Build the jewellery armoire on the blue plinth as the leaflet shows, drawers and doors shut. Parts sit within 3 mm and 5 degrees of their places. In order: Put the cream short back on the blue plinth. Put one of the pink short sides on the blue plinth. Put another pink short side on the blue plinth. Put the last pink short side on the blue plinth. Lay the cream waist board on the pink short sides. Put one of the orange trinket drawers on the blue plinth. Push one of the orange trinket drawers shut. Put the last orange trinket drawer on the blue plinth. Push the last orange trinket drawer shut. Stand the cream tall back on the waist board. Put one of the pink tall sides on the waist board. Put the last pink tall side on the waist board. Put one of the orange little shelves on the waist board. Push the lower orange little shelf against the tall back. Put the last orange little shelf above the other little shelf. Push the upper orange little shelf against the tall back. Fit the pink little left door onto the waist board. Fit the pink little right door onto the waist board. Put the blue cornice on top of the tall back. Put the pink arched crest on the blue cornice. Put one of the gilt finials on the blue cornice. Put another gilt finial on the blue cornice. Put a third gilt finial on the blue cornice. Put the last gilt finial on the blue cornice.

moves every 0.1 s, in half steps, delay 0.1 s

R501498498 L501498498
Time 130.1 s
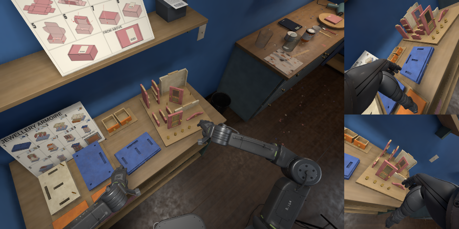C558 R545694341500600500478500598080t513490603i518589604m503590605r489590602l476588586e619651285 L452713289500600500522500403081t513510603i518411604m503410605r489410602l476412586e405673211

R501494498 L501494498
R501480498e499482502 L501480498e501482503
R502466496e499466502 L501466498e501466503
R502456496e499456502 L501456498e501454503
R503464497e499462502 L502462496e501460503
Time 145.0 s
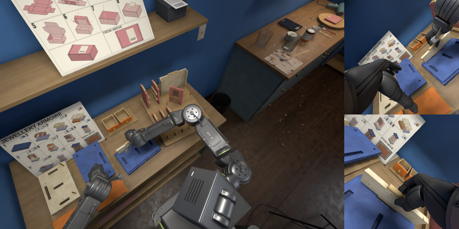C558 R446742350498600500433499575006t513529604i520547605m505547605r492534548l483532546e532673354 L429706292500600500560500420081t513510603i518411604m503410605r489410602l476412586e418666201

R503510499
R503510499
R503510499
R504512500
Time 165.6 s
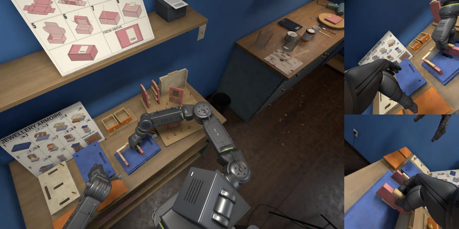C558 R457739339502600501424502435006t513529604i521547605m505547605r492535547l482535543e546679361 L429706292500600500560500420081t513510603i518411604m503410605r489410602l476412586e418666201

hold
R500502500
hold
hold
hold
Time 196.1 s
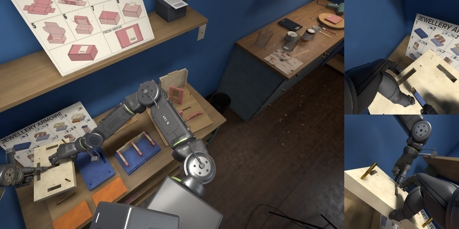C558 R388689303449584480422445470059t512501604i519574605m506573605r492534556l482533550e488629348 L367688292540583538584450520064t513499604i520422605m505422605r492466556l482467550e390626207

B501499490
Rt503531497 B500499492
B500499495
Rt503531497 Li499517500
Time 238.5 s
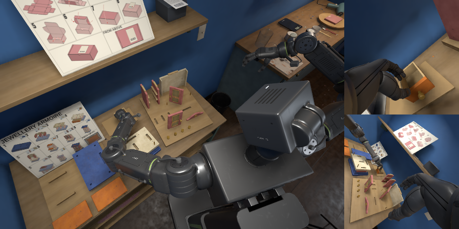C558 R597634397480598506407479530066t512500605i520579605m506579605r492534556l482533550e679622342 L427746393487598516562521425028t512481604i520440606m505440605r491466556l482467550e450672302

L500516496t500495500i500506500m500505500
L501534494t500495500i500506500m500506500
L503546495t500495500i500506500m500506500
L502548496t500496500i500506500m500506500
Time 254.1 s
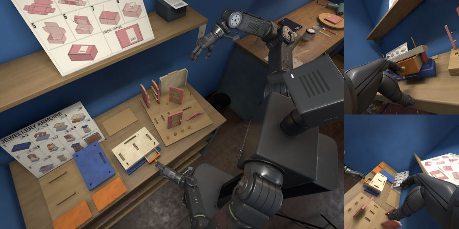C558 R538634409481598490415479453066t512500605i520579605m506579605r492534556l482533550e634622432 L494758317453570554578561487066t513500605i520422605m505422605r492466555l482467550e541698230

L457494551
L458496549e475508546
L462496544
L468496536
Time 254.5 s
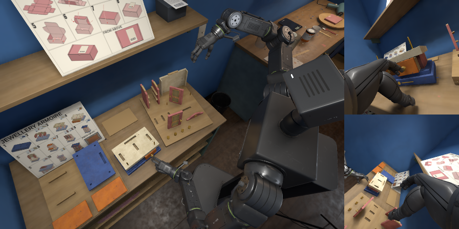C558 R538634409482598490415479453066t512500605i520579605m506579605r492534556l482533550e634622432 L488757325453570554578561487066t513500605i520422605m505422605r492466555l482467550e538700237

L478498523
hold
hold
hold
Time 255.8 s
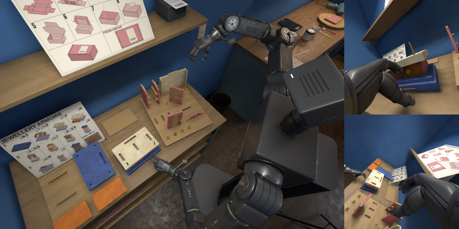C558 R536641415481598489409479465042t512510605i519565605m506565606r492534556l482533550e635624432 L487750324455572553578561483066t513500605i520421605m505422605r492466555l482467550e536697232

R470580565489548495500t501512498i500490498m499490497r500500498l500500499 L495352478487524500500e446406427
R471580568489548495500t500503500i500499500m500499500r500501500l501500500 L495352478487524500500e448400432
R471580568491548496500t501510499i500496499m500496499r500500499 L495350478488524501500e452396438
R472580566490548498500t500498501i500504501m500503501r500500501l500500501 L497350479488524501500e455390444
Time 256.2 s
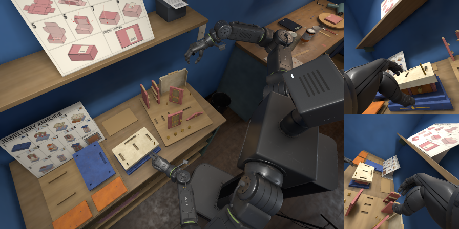C558 R531653425481597487403480490027t513519604i520558605m505558604r492534555l482533549e635626432 L486728321461576552575559470066t513500605i520421605m505422605r492466555l482467550e528683220

R472580566490550498500 L497350477487524500500
R471580568490550498500m500503501 L497350477487522500500
R471580568488550497500 L497350479487522500500
R471580568489548495500 L497350479487522500500
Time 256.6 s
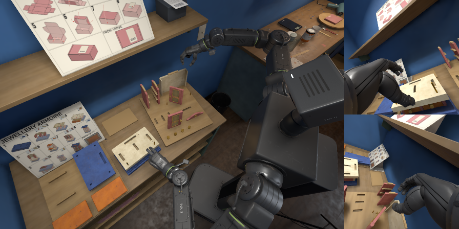C558 R526665436479597486403482516031t513518605i520562605m505561605r492534555l482533550e632627433 L486705317468580551570556457066t513500605i520421605m505422605r492466555l482467550e521666211

R471580568491548496500e452508509 L497352479487524500500
R471580568491548496500e446510508 L496352476487524500500
R471580568490548498500e444516507 L497352474485526500500
R471580568490548498500e438510505 L495352473485526500500
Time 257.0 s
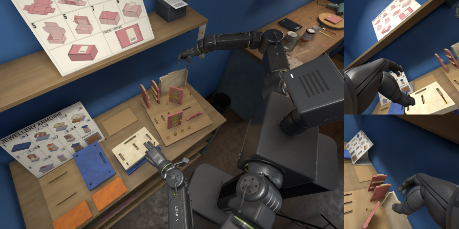C558 R521678447479597485410486542032t513517605i520562605m505561605r492534556l482533550e625628434 L485682314473584548564553444066t513500605i520421605m505422605r492466555l482467550e520648205

R471580568488550497500 L496352472483528499500
R471580568489550495500 L494350471483532499500
R469580567489550495500 L495350469481536498500
R469580567491548496500 L495352467479540497500
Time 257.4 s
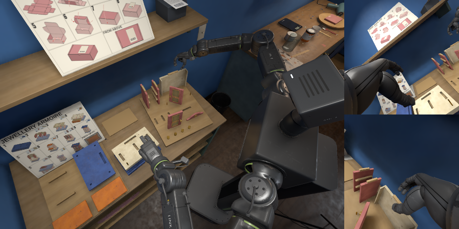C558 R516691457477596485424492564032t513517605i520562605m505561605r492534556l482533550e616629435 L483659310480588543556546431066t513500605i520421605m505422605r492466555l482467550e523637202

R470578565490548498500 L499352464478542499500
R472574562492544498500 L499354464477544498500
R479570550492536498500 L500356462476546500500e435484560
R486562535496526498500 L498368462474546499500e431472569
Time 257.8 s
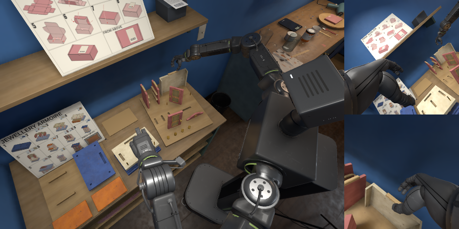C558 R512703468475596485442498581032t513517605i520562605m505561605r492534556l482533550e603634434 L482637304488593535541537416066t513500605i520421605m505422605r492466555l482467550e519635205

R492542518498516499500 L500412462474546499500e448468555
L500466467477540498500e472472531
R501508503 L500536476483528499500e503490497
L500588485489516499500
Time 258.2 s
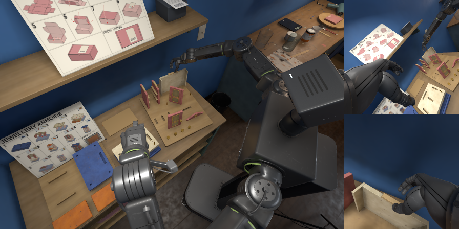C558 R509712473474596486451500587032t513517605i520562605m505561605r492534556l482533550e596638433 L481621298496597525519525405066t513500605i520421605m505422605r492466555l482467550e511631213

L502622490
L503632495
R501498498 L502618496
R501498498 L503598499
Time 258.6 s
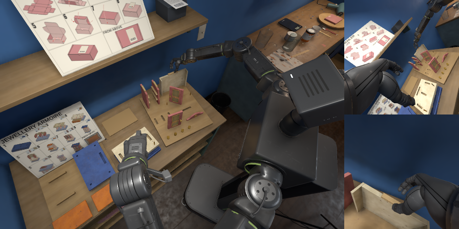C558 R510712473474596486452500588032t513517605i520562605m505561605r492534556l482533550e596638432 L481636296497598521512521403066t513500605i520421605m505422605r492466555l482467550e516633208

L503564499
hold
hold
hold
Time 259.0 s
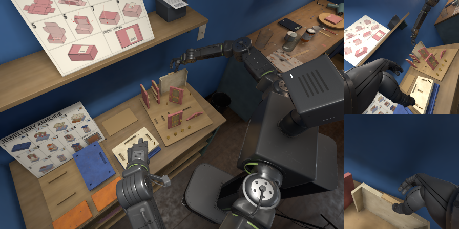C558 R509712473474596486452500588032t513517605i520562605m505561605r492534556l482533550e596638432 L481649296498598520512521403066t513500605i520421605m505422605r492466555l482467550e519635205

hold
hold
R503518497t500507500i500494500m500495500
R503538497500502500500
R503550497t500506500i500494500m500494500
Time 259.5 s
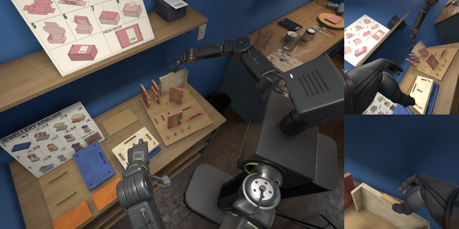C558 R509712473474596486452500588030t513518605i520561606m505561606r492534556l482533550e596638432 L481649296498598520512520403066t513500605i520421605m505422605r492466555l482467550e519635204

R503550499t500505500i500494500m500494500
R501536498t500505500i500494500m500494500
Rt500505500i500494500m500494500
R503506499500500500500t500506500i500494500m500494500
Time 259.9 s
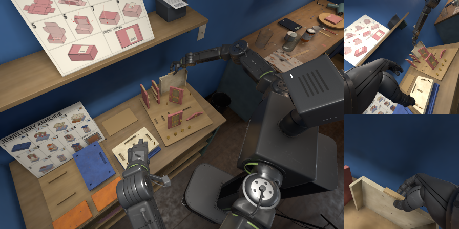C558 R509720473474596486452500588014t513526605i520552606m505553606r492534556l482533550e593642431 L481649296498598520512520403066t513500605i520421605m505422605r492466555l482467550e519635204

R503500497t500502500i500494500m500494500
Rt500508497i500496498m500496498
Rt502523490i498490495m499491494r500500498l501500498
Rt504536481i497485492m499486491
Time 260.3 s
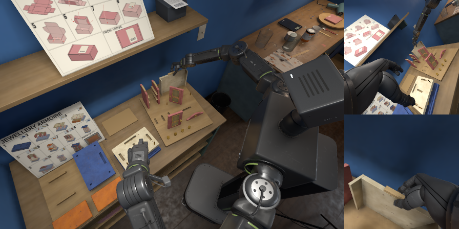C558 R509720472474596486452500588008t513527605i520548606m505548606r492534556l482533550e593643431 L481649296498598520512521403066t513500605i520421605m505422605r492466555l482467550e519635204

Rt505537479i496482492m499484490r500500497
Ri496482491m499483490l501500498
Rr500500498
Rr500500498l500500498
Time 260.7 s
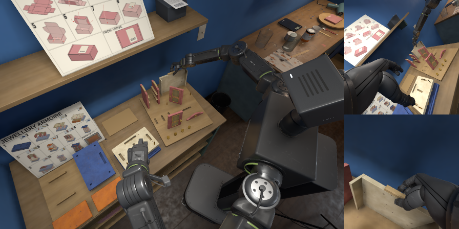C558 R509721473474596486452500588006t513530604i521548605m505548605r492534553l483533548e593643431 L481649296498598520512520403066t513500605i520421605m505422605r492466555l482467550e519635204

Rr500500498l500500498
hold
Rr500500498l500500498
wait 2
Rr500501499l501499501
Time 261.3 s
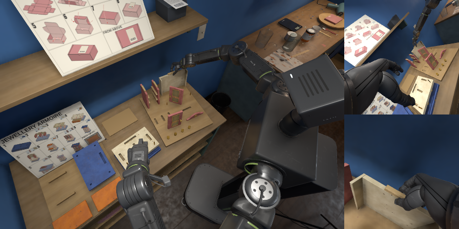C558 R509721473474596486452500588006t513530604i518548605m507548605r492534549l483532545e593643431 L481649296498598520512520403066t513500605i520421605m505422605r492466555l482467550e519635204

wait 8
R503478499e497482501
R503456497502500501500e511472505
R508426493510500507500
R514402484518500513500
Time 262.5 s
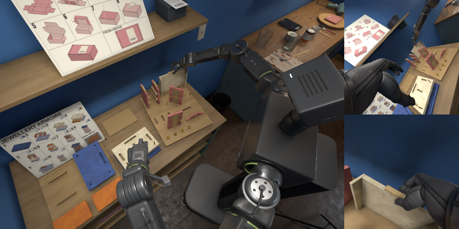C558 R509718473474596486452500588006t513530604i518548605m507548605r492534549l483532545e593641432 L481649297498598520512520403066t513500605i520421605m505422605r492466555l482467550e519635204

R519380478524500520500
R521366474528500522500
R519358473526502521500e577464509
R517356473518504517500
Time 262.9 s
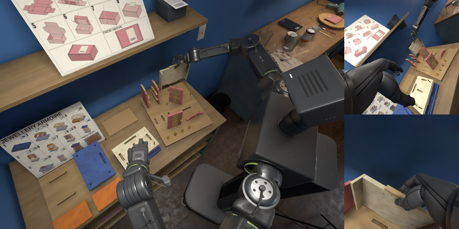C558 R512700470466594498453484587006t513530604i518548605m507548605r492534549l483532545e605635434 L481649296498598520512520403066t513500605i520421605m505422605r492466555l482467550e519635204

R511360467508506510500
R506368454500506504500
R493390429
R484414402e493466497
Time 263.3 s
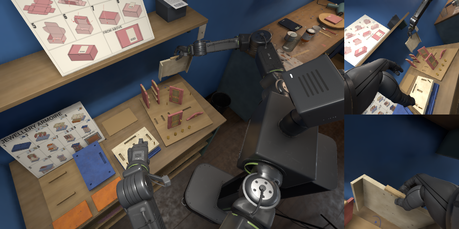C558 R513679465460592505457477587006t513530604i518548605m507548605r492534549l483532545e614630435 L481649297498598520512520403066t513500605i520421605m505422605r492466555l482467550e519635205

R473440382502498501500
R465460370504494500500
R456480365503492499500
R452492365499488497500e430480490
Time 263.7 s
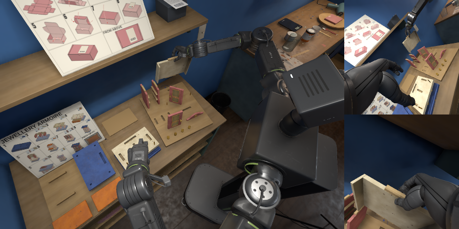C558 R508670448460591505456476587006t513530604i518548605m507548605r492534549l483532545e613625434 L481649296498598520512520403066t513500605i520421605m505422605r492466555l482467550e519635205

R443504370496486494500e416480486
R440512373492482490500e410480480
R434520379488480488500e403484475
R430528384484476486500e402490470
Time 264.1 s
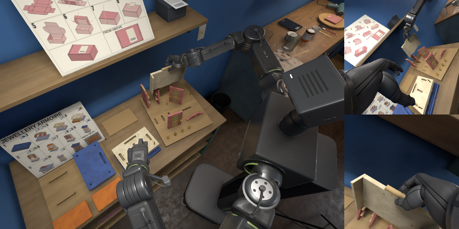C558 R499670428463593500449480584006t513530604i518548605m507548605r492534549l483532545e601622433 L481649296498598520512520403066t513500605i520421605m505422605r492466555l482467550e519635205

R429534392483476484500e401496466
R430534399483476484500e405504463
R438530414484478486500e417506464
R450524433485482489500e434506467
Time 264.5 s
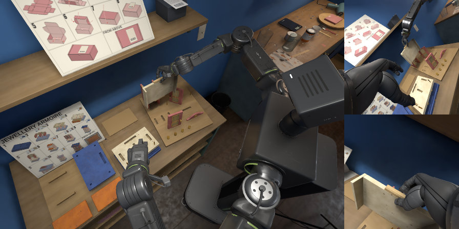C558 R488676411472595488438492578006t513530604i518548605m507548605r492534549l483532545e586621428 L481649296498598520512520403066t513500605i520421605m505422605r492466555l482467550e519635204

R469516457490488493500
R486506478
hold
hold
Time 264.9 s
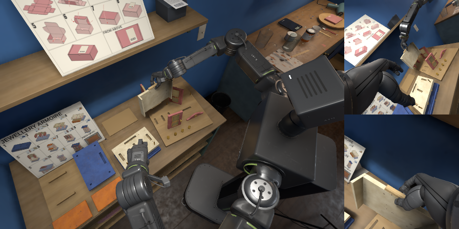C558 R482679404477596481433498574006t513530604i518548605m507548605r492534549l483532545e578622424 L480649296498598520512521403066t513500605i520421605m505422605r492466555l482467550e519635204

R504498500
hold
B500501500
B503508499
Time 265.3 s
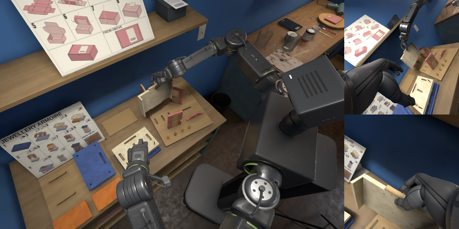C558 R482679403477596481433498574006t513530604i518548605m507548605r492534549l483532545e577622424 L481649296498598520512521403066t513500605i520421605m505422605r492466555l482467550e519635205

B509520498
B516534497
B520544497
B522550496
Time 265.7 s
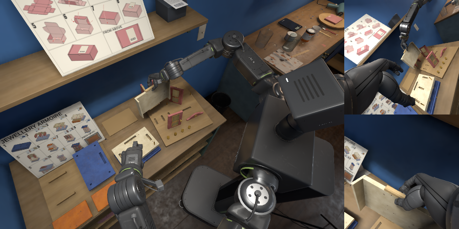C558 R476679399476595481433498574006t513530604i518548605m507548605r492534549l483532545e572622419 L474649292497598520512520403066t513500605i520421605m505422605r492466555l482467550e512635200

R495496491 B523551496
B521547496
B516537497
B510524498
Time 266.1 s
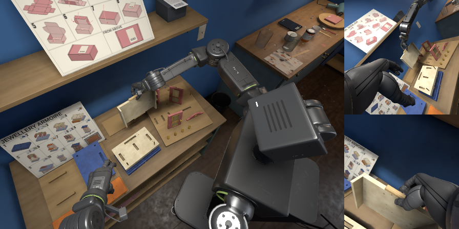C558 R457679384477596482434498575006t513530604i518548605m507548605r492534549l483532545e555622405 L453650276498598521511521403066t513500605i520421605m505422605r492466555l482467550e494635187

hold
hold
hold
hold
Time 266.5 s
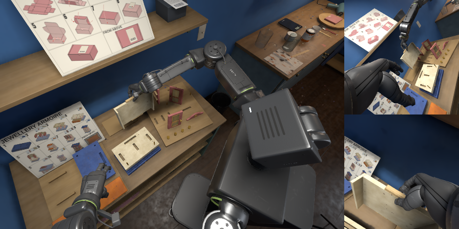C558 R456679383476595482434498575006t513530604i518548605m507548605r492534549l483532545e552622401 L452649275498598520510520403066t513500605i520421605m505422605r492466555l482467550e488635183

L496502494
hold
hold
hold
